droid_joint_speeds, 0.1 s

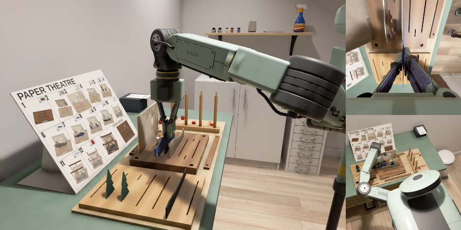R joints -72 109 76 104 68 99 54, 670 128 955, 0 1 -100, -100 0 0, 2. Torso joints 589. Base. Camera 466 799 1229, 26 -92 -31, -96 -27 0

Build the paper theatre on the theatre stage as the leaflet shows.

[0.31, 0.08, 0.00, 0.30, -0.11, -0.15, -0.60, 1.00, 0.000, 0.000, 0.000, 0.00]
